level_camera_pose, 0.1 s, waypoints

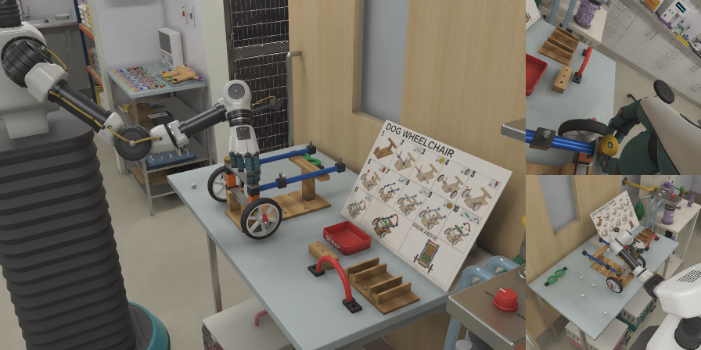R -56 562 1206, 0 100 0, 15 0 -99, 22, tips 15 28 124, 23 65 125, 5 63 124, -10 43 56, -22 42 51. Base. Camera 734, -2 42 91, 100 5 0
R486640552500600500515500401022t500500500i500500500m500500500r500500500l500500500 B500500500

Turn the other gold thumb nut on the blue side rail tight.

R486640552500600500527500404007t500501500r500499500
